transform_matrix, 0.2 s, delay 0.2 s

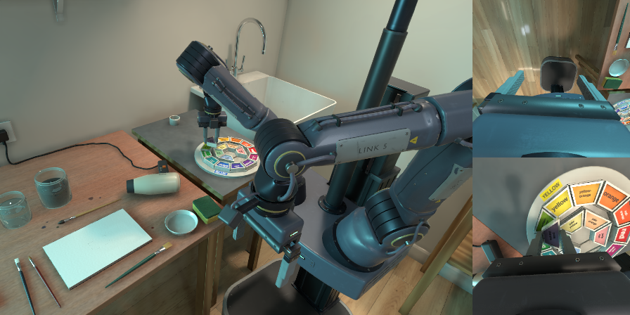R 84 -538 71, 0 0 -100, -92 39 0, 34. L 427 126 279, 0 0 -100, 0 -100 0, 110. Base. Camera 715 363 720, -55 -63 -55, -79 60 10
right matrix: -0.386 -0.923 -0.004 0.084 -0.923 0.386 0.000 -0.538 0.001 0.004 -1.000 0.071; gripper: 0.034
left matrix: 1.000 -0.001 -0.001 0.427 -0.001 -1.000 0.001 0.126 -0.001 -0.001 -1.000 0.279; gripper: 0.110
base: 0.000 0.000 0.000

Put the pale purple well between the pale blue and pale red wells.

right matrix: -0.905 -0.426 -0.001 0.036 -0.426 0.905 0.005 -0.459 -0.001 0.005 -1.000 0.070; gripper: 0.029
left matrix: 1.000 -0.001 0.000 0.427 -0.001 -1.000 0.000 0.126 0.000 0.000 -1.000 0.278
